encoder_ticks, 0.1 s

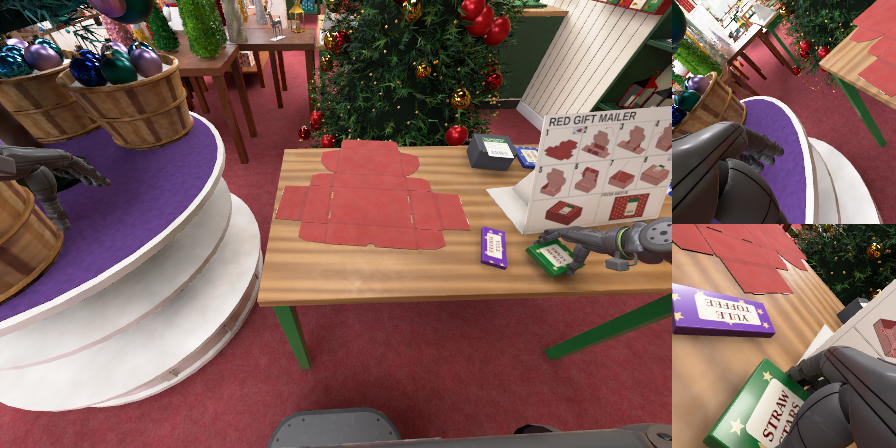R joints 33 91 -57 83 119 -33 -40, 446 -551 30, 0 0 -100, 97 24 0, 80, tips 13 -6 105, 18 88 105, 3 86 106, -10 85 102, -24 83 88. L joints 7 88 16 121 81 -79 31, 438 381 266, 0 0 -100, -100 0 0, 81, tips 13 10 103, 18 -89 104, 3 -90 105, -11 -90 102, -24 -88 86. Torso joints 653. Base. Head -3 49. Camera 130 -4 541, 66 -3 -75, -5 -100 0
2419,3081,1398,2990,3404,1669,1598,80,13,-6,105,18,88,105,3,86,106,-10,85,102,-24,83,88,2131,3047,2231,3427,2973,1144,2403,81,13,10,103,18,-89,104,3,-90,105,-11,-90,102,-24,-88,86,653,0,0,2048,2016,2602

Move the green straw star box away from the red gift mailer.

2407,3064,1389,2977,3410,1689,1585,65,14,42,102,17,60,109,4,73,107,-10,77,104,-24,83,88,2132,3045,2233,3428,2972,1142,2403,81,13,10,103,18,-89,104,3,-90,105,-11,-90,102,-24,-88,86,653,0,0,2048,2017,2602
